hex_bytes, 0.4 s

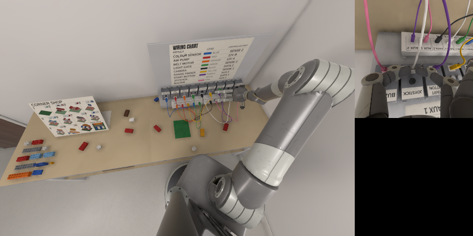R 403 732 608, -27 71 65, -95 -12 -27, 9, tips 0 -19 158, 30 126 156, 0 13 161, -30 126 156. Base. Head 33 62. Camera 923, 0 88 47, 100 0 0

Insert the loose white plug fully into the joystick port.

7EF80081681C7F07F6FFF800800800800800800800800800800800800800800800800800
